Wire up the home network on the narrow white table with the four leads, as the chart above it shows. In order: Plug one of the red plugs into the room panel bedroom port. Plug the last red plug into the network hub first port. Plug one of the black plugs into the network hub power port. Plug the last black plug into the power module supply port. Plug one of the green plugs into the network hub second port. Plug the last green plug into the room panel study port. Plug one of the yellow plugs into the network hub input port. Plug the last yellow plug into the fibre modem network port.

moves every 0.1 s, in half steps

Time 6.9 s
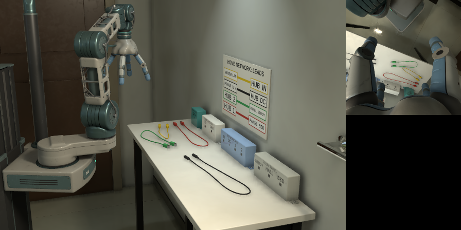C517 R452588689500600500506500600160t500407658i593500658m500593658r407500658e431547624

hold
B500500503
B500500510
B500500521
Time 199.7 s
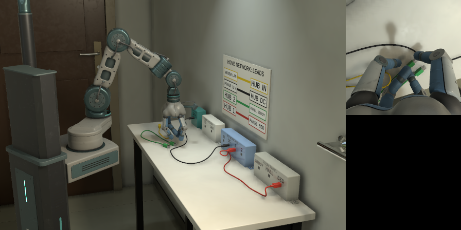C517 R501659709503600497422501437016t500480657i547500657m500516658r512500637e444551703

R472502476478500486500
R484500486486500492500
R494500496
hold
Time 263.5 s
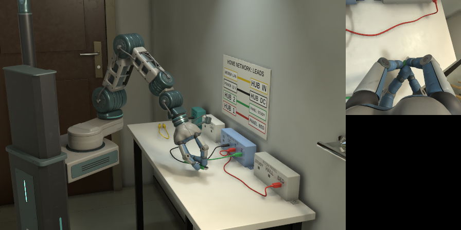C517 R527655614542583462433500426010t500486658i523500657m500516660r512500637e458554674

R524500476498464496500
R522500476498464498500
R524500476500462498500
R524500476500464496500
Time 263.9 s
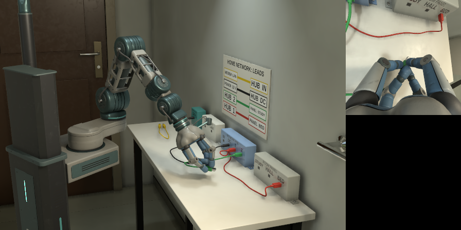C517 R533655610552581474456500410010t500486658i523500657m500516660r512500637e460556665

R524500476500464496500
R526500478500464496500
R528500482500464496500
R532500488500464498500
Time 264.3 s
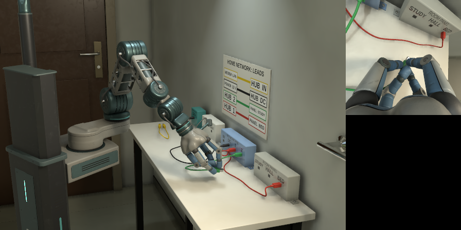C517 R538655606558580487478500403010t500486658i523500657m500516660r512500637e463559655

R536500492500464498500
R538500494500464496500
R538500496500464496500
R540502499500466496500
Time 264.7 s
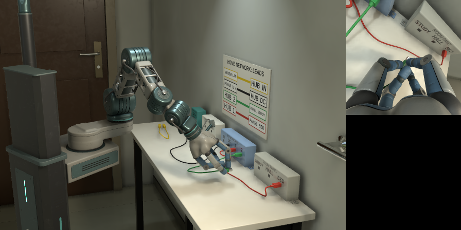C517 R546655605561579503505500400010t500486658i523500657m500516660r512500637e469564644

R544502503502470496500
R548502507502476498500
R552502509500482498500
R556504513500488498500
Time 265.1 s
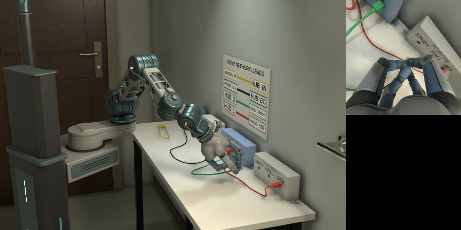C517 R557655606560578517527500404010t500486658i523500657m500516660r512500637e476570636

R552504515500492498500
R544504515
R534504510
R522504506500500500500
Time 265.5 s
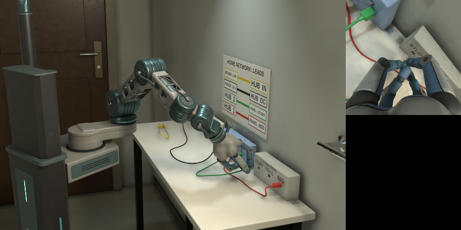C517 R567656609560578520531500405010t500486658i523500657m500516660r512500637e482573635

R512504504
hold
hold
hold
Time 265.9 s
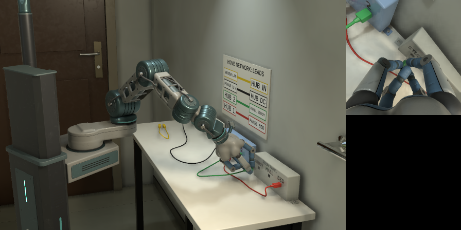C517 R568657610560578520531501405010t500486658i523500657m500516660r512500637e483574635

R502498502492504492500
R506496506482508488500
R506496510482508488500
R506498506486506490500
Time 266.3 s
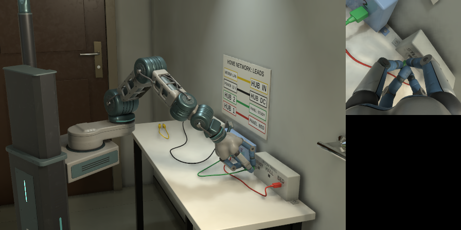C517 R570656611566575510526490404010t500486658i523500657m500516660r512500637e481572641

R506498502
R508498504
R510500504500502500500
R508502502
